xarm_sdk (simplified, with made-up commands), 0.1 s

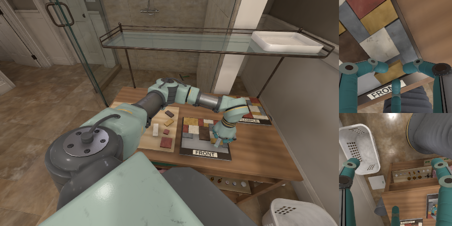R 367 -265 235, 0 0 -100, 0 100 0, 142, tips 0 -82 147, 71 41 147, -71 41 147. L 507 145 46, 0 -1 -100, 63 -78 1, 31, tips 0 24 133, 21 -11 133, -20 -10 133. Base. Head 47 46. Camera 81 58 622, 47 51 -72, 73 -68 0
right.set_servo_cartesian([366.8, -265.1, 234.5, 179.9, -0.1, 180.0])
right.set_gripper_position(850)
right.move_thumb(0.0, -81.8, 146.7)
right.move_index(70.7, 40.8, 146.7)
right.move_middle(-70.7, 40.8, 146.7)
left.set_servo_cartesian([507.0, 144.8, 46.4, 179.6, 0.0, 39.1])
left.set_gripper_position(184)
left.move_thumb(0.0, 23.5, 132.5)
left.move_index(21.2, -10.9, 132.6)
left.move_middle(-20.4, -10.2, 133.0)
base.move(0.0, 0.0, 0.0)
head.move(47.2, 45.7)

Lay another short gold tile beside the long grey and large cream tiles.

right.set_servo_cartesian([366.7, -264.9, 234.6, 179.9, -0.1, 180.0])
left.set_servo_cartesian([506.5, 144.4, 42.1, 179.7, 0.0, 38.6])
left.set_gripper_position(94)
left.move_thumb(0.0, 21.5, 131.0)
left.move_index(14.3, -8.9, 128.8)
left.move_middle(-14.3, -8.4, 130.0)
